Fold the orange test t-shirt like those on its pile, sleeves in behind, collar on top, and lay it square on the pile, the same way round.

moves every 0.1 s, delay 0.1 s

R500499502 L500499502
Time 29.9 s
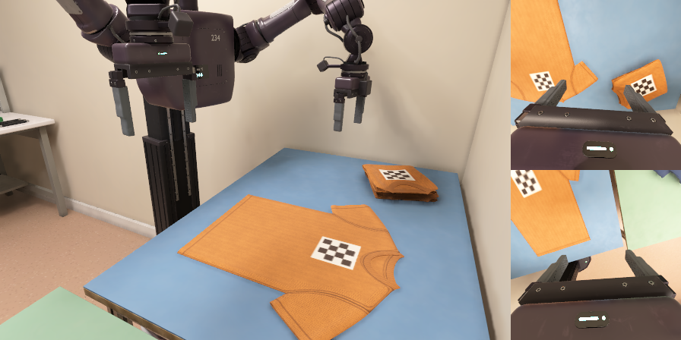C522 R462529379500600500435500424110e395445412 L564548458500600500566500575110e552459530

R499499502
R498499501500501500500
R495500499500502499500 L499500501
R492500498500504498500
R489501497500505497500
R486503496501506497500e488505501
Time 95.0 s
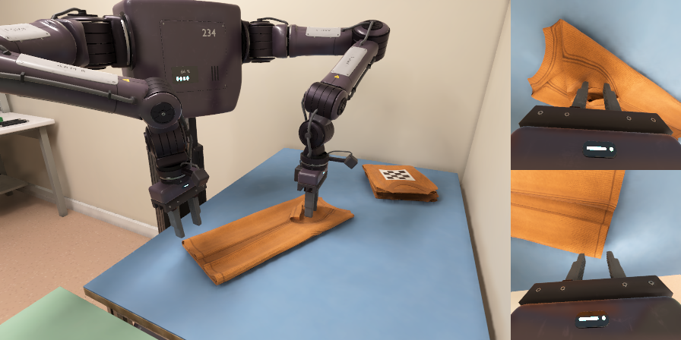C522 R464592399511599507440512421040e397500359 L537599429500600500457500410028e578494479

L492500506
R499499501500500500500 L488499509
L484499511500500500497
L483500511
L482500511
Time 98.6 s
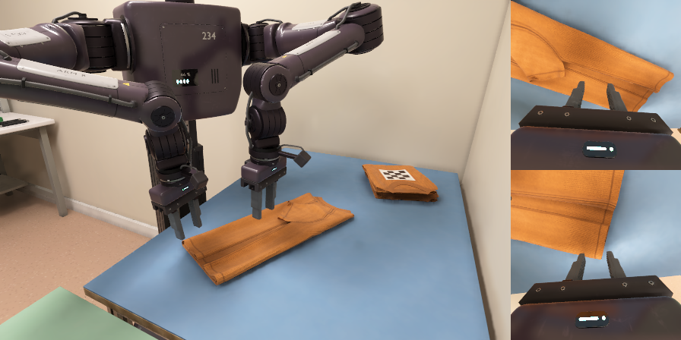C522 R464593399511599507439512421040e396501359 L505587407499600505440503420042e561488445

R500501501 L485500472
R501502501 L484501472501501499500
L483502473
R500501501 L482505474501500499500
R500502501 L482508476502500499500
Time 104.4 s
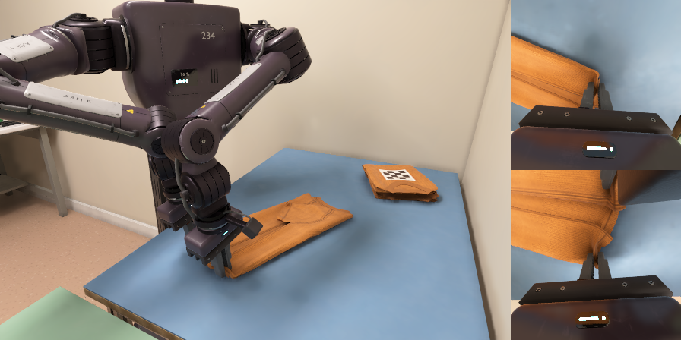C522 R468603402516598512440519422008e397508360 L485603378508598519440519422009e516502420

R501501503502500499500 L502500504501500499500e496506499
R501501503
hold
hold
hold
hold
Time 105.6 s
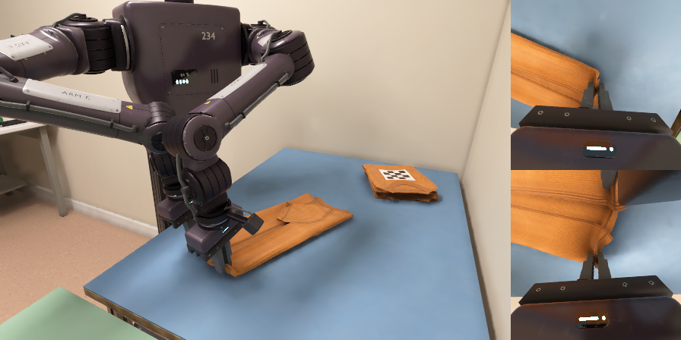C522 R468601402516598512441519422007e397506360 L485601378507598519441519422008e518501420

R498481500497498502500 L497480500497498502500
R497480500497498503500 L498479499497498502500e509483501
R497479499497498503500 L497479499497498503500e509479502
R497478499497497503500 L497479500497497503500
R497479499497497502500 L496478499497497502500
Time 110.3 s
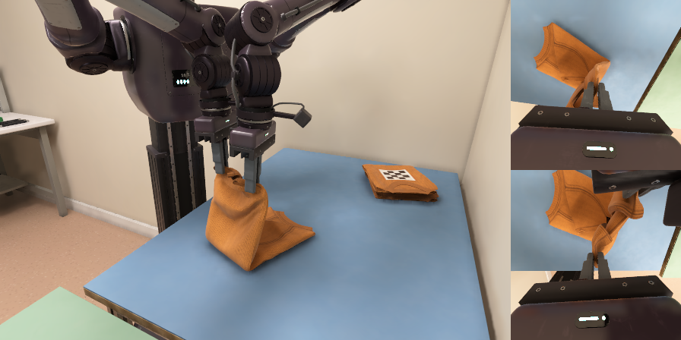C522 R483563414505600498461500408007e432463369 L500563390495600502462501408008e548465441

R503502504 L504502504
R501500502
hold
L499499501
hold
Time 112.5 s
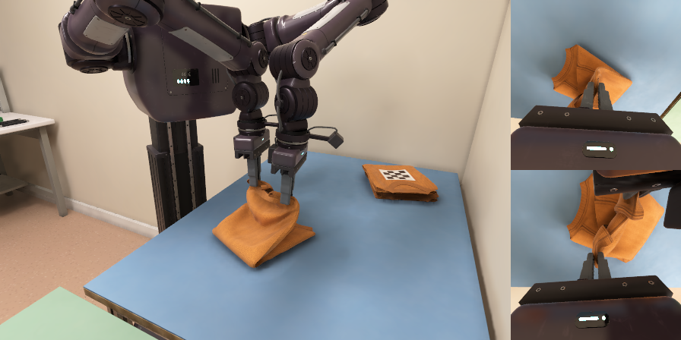C522 R502578428504600497462499407007e457476378 L519578404495600502462500407008e563472453

R510515509499501500500e514514509 L510514509
R510515509e514514510 L510515509
R510515509499501499500e512513509 L510515509499501500500
R509515508499501500500e512515510 L510515509
R509515508499501500500e511520509 L509515509498501500500
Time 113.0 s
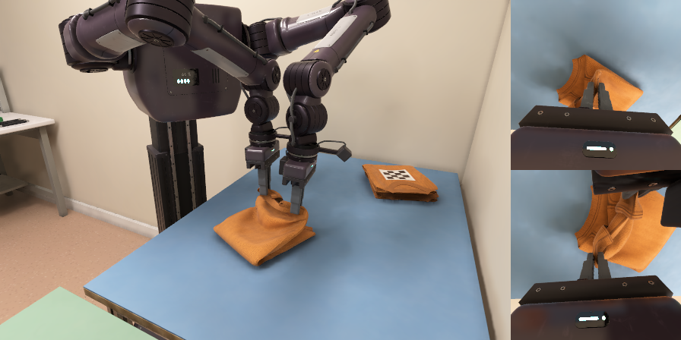C522 R508587433504600496461498408007e465483383 L525587409494600500461498408008e567476457

R508514507499501500500e509522507 L508514507498501501500
R506513506498502500500e509519507 L506512506499501501500e509515510
R505510505e506514507 L505510505499501500500e507516508
R503507504499501500500e504514505 L504508505499501500500
R502504503e502511502 L502504503
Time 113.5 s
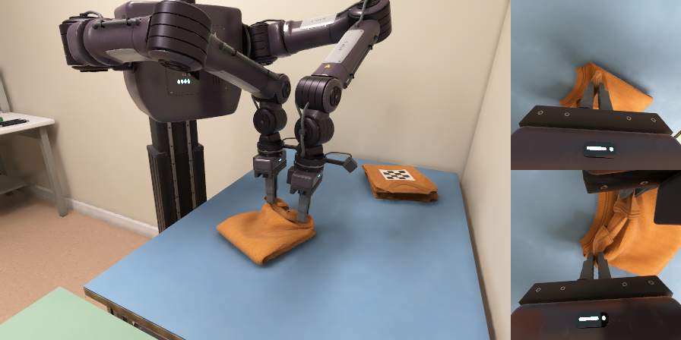C522 R512594436503600493459495409007e470493388 L530594412493600498459495409008e571482462

R500503502e501509501 L500503502
Re500506500
hold
hold
hold
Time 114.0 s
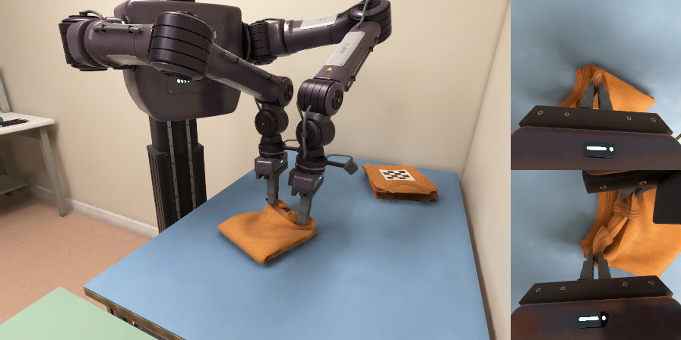C522 R513595437503600493459495409007e470497389 L530595413493600498459495409008e572483463

hold
hold
R498499499 L498499499
L497499499
R498500500
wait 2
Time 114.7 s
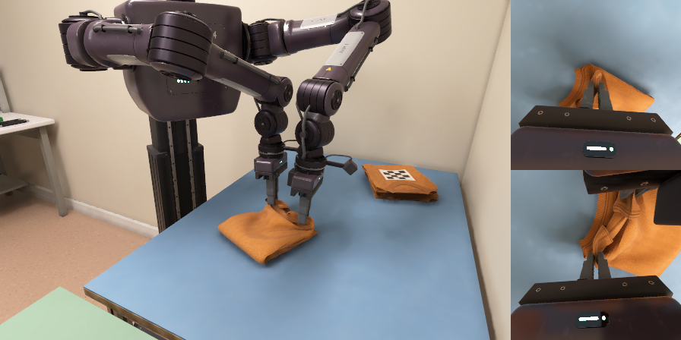C522 R513595436503600493458495409007e470497388 L530595413493600498459495409008e571483462

R499499500500500500511 L499499500500501500510
hold
hold
hold
hold
hold
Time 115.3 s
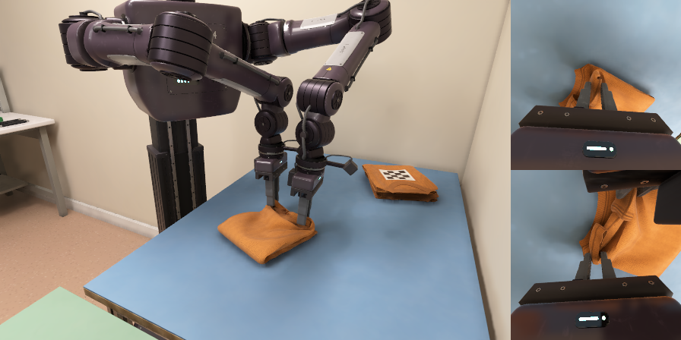C522 R513595436503600493459495409018e470497388 L530595413493600498458495409018e571483462

R498499501500500500514 L499499501500500500514
L498499500501500499500
R497500500502500499500 L497500499502500499500
R496501498503500498500 L496501498503500499500
R496501497504500498500 L496501497504500498500
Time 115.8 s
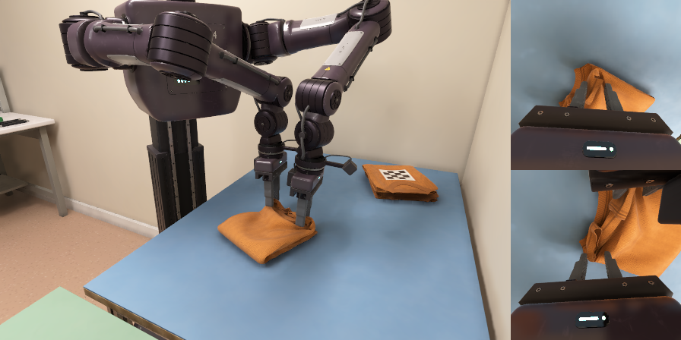C522 R512595437503600494458496409032e469497387 L529595412494600499458497409032e571483461

R497503498504501498500 L497503498504501498500
R499504500504502498503 L498504500504501498500
R501504503504502498500 L502504504504502498500
R505503505504502498500e494513495 L505503506504502497500
R508502507505502497500e493520495 L509502508505502497500
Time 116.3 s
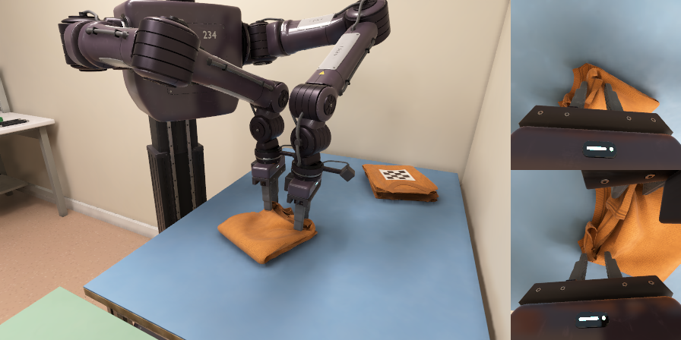C522 R512597436507600502456505410032e465499382 L529597412497600507456505410032e567484455

R510501509506502497497e494517496 L511500510506503497500
R512500510507503496500e493517496 L512499510507503496500
R514500512508503495500e492520496 L513500510507502496500e496503493
R513501511508502495508e492518497 L513501512508502496500e497506494
R513501511508502495500 L513501512508502495500
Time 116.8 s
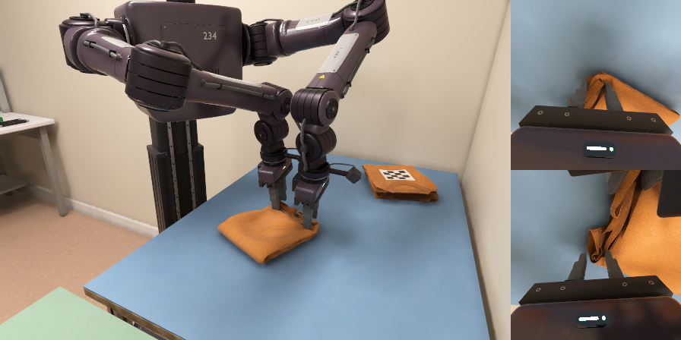C522 R518598441513598513453518414032e462509380 L536598417504598518453518413032e565483452

R513500512508502495500 L513500512508502495500
R513499511508502496500 L513499511508502495500
R513497510507501496500 L512497510507502496500
R512495510506501496500 L511495510506501496500
R508491508 L509491508
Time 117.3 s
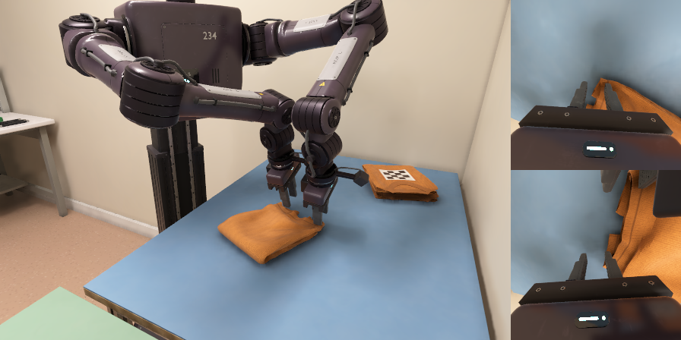C522 R526598447522594527452534419033e459515379 L543598423513594532452534419032e563484448

R504486505501500499505 L505485505501500499506
R499480501498500501500 L499480501498500501500
R493478497495500503504 L493478496495500503510
R488477492492500504500 L487477492492500504500
R483479489490500505504 L483479489491500505514
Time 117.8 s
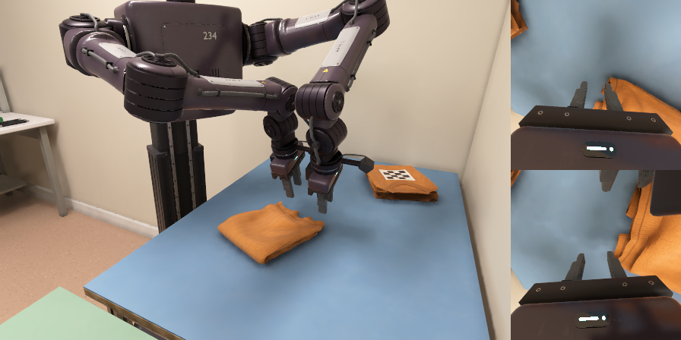C522 R528590448522594526452534419042e461512380 L545590424513594532452534419032e565479453

R481484487490500506500 L482484488491500506500e505491513
R482489487491500506500e506483503 L483489488491499506500
R489494492494500504500e504487502 L489494492494499504500
Re502494501 L495498497498500501500
hold
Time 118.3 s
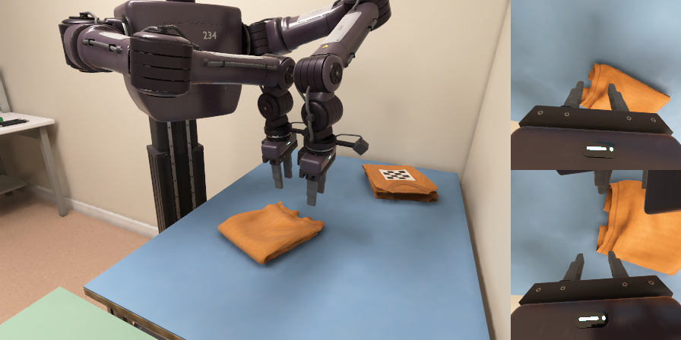C522 R520582442513599511450516415046e464502381 L537582418503599516450516415046e568475460

hold
R495499497 L496499498
R490500494 L492500496500500500503
R484500489 L485500490
R478500483500500500497 L479500485499501500504
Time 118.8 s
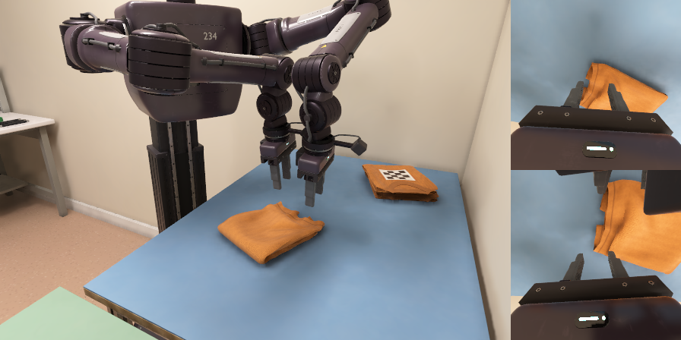C522 R519583441512599510450515415046e462502380 L536582417504599516450516415046e567475459

R473500480500500500497e477493480 L476500482
R471500479e476486481 L475500481499501501505
R472501479499501501500e475488482 L474500481
R473501479e473495483 L475501481
R473502479500501500500e470497483 L475503482500501500500
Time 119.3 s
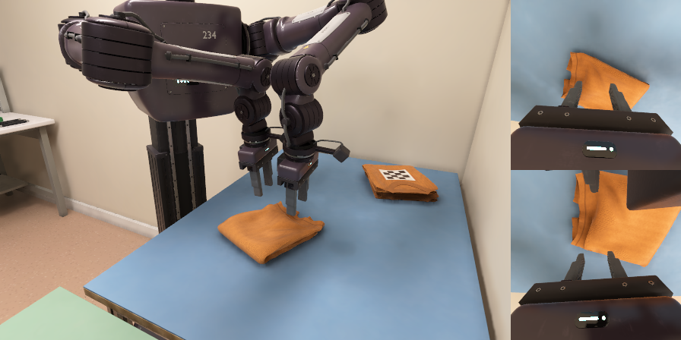C522 R505583430512599510449515415043e450498370 L524583407503599515448515416051e560476448

R473502479500502500500 L476503483500502500500
R473503480 L477502482499502500500
R474504482500501500497 L477504483499502500500
R477508484500502500500 L479508486e479506481
R480510486 L482510488500501500500
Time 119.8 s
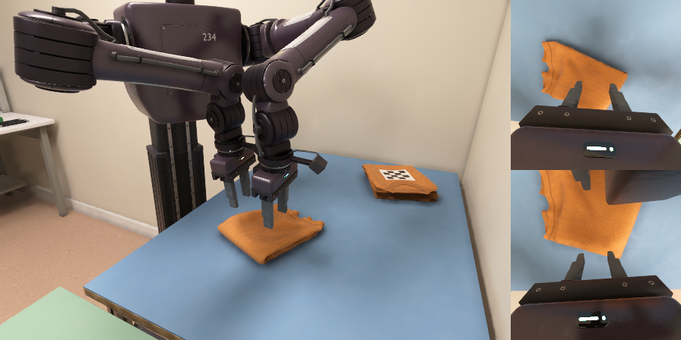C522 R491585419513599510447515417043e433498362 L511585397503599515446514417051e550480437

R484510488499501501500 L486510491500502500500
R487509492499501501500 L490509493
R493506495500501500500 L494505495
R496503498500501500500 L496503498
R498501499
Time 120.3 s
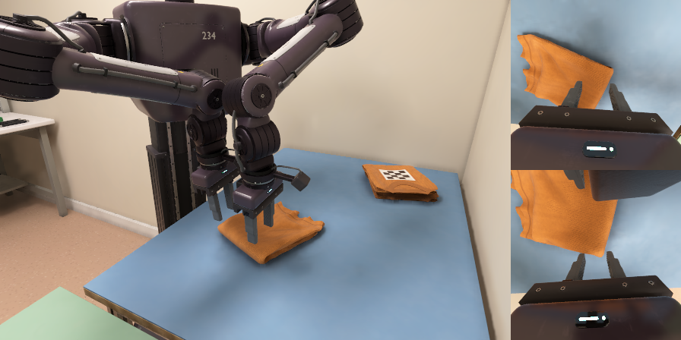C522 R483590412512599509445514418040e423500359 L504590392504599515444515418051e543484431

hold
hold
hold
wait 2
R501500502 L501499502
hold
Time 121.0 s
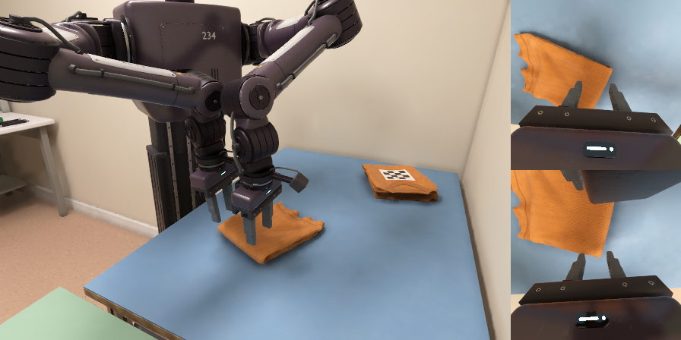C522 R482590412512599509444514418040e422500359 L503590391504599515444514418051e542484430

L501500502
hold
L500499502500501500500
R500500501500500500515 L500500501500501500516
R501502501 L500503501
R501506501 L500506502
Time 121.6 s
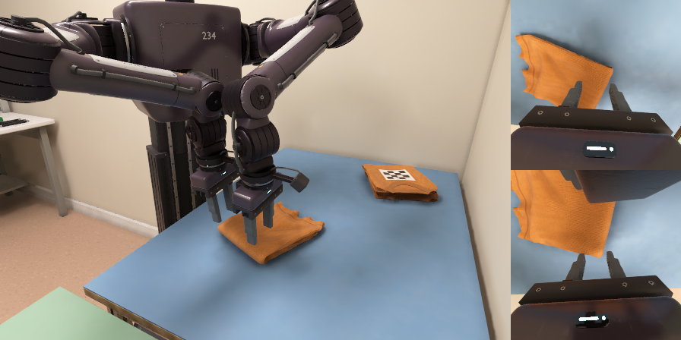C522 R483590412512599509444514418040e423500359 L504590392504599515444514419051e543484431

R501509502 L501508501
R502511502 L501510501499500500500
R502512502 L500511502
R502511502 L500511502
R502510502 L501511501
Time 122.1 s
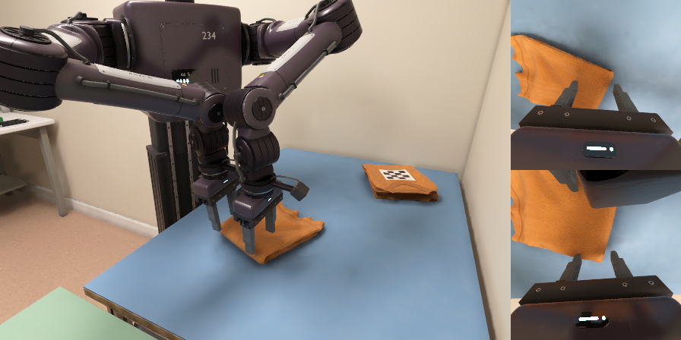C522 R484596412512599509444514418055e424504360 L504595392504599514443514419067e543487430

R502510501 L501510501
R502509501 L500508501
R501507501 L500506501
R501505501 L500505502
R501504501 L500504502
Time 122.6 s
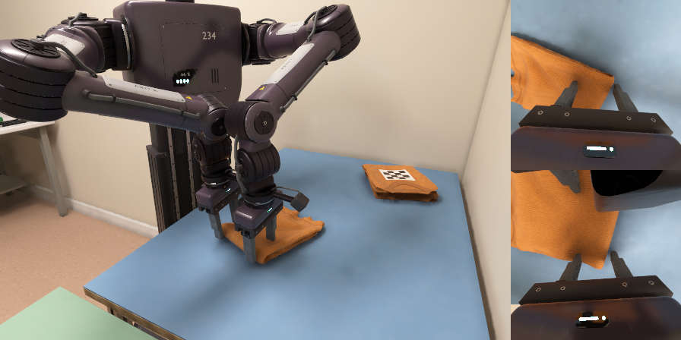C522 R485601413512599509444514418055e425507360 L504601392504599514444514419067e542490429

L500503501
R500501502
Re502498500
hold
hold
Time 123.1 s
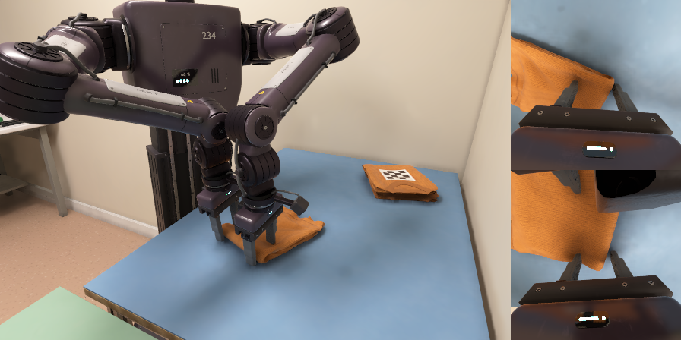C522 R485602413512599509444514418055e426508361 L504602392504599514443514419067e542491429

hold
R500500501500500500496 L500500501500500500495
hold
hold
hold
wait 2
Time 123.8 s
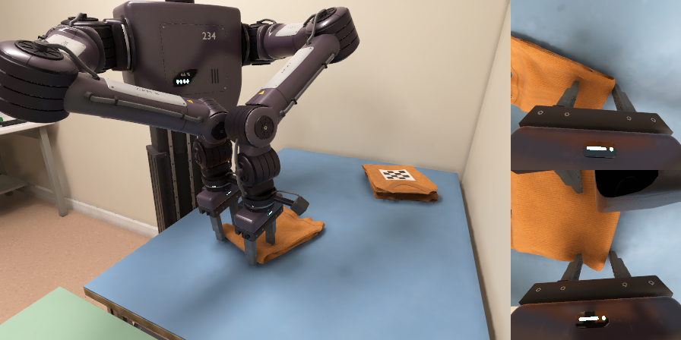C522 R485602413512599509444514418051e426507360 L505602392504599515444514419062e542491429

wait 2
R499500500500500500496 L499499501500500500492
R499499499 L499499500
R498499499500500500495 L498500499500500500490
R499500499500500499500 L498500498
R499500499500500499496
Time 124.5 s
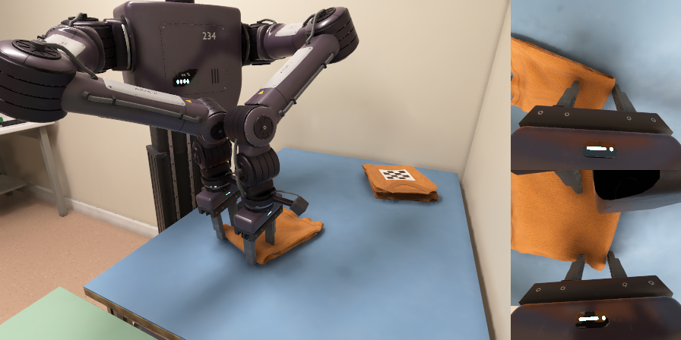C522 R485602412512599509444515418042e425507360 L504602392504599515444514419062e541492429

R498500499 L498499499500500499491
R498500499501500500497 L498500498
L498500498501500500497
R499499499500501500495 L499500499501500500490
R499499499500500499500 L499500499
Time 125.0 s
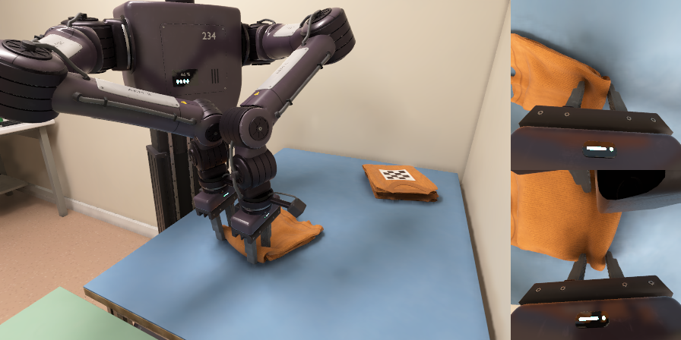C522 R484602411513599511444516419036e422507360 L503602390505599516444516419042e539492427

R499500499501500499497 L499500499500500499497
R498500499 L498499499
R498499499500500500495 L498499499501500500494
R499499499500500500500 L498500498
R499500499500500500497 L499500499500500500495
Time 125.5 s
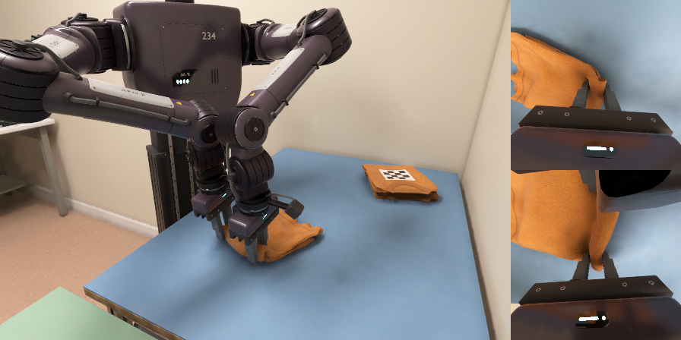C522 R483602410514598512444518419024e420507359 L502602389506598517444517419027e536492426

R499500499501500500500 L499500499500500499500
R499500500501500499495 L498500499500500499494
R499499500 L498500499
R498499500500500500496 L498500499501500500493
R499499499501500500500 L499500499
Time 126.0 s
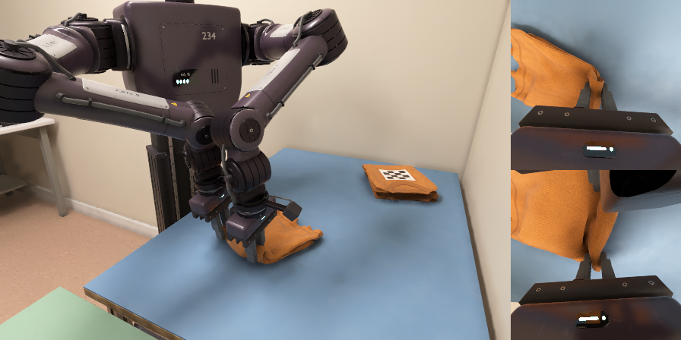C522 R483602409515598513444519419016e417507359 L502602388507598518444519419018e534493425

R499500499501500500493 L499500498500500500493
R499500499500500499493 L498500498500500500500
L498500499500500499494
R498500500501500500500 L499500500500500499494
L500500500500500500494
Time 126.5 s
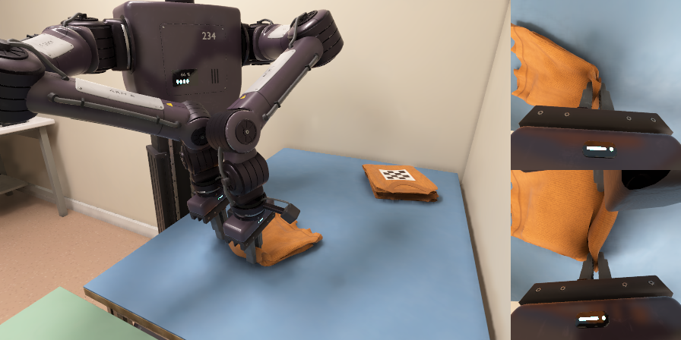C522 R482602408516598513444520419008e415507359 L501602387507598520444520420011e532493424

hold
hold
hold
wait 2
R500498501 L500498501
R500496502 L501496501
